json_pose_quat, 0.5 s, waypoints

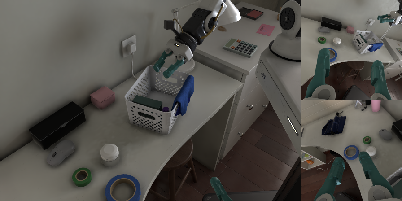R 450 -135 1099, 67 55 -50, 62 -78 -4, 26. L 418 262 1101, 41 -87 -28, -87 -47 17, 72. Camera 514 505 1572, -3 -73 -68, -100 5 0
{"right": {"position": [0.450, -0.135, 1.099], "rotation": [0.180, -0.820, -0.274, -0.469], "gripper": 0.026}, "left": {"position": [0.418, 0.262, 1.101], "rotation": [0.365, 0.710, -0.365, 0.479], "gripper": 0.072}}

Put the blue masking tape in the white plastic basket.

{"right": {"position": [0.539, -0.001, 1.045], "rotation": [0.087, -0.920, -0.259, -0.280]}, "left": {"position": [0.419, 0.264, 1.100], "rotation": [0.366, 0.709, -0.365, 0.479]}}
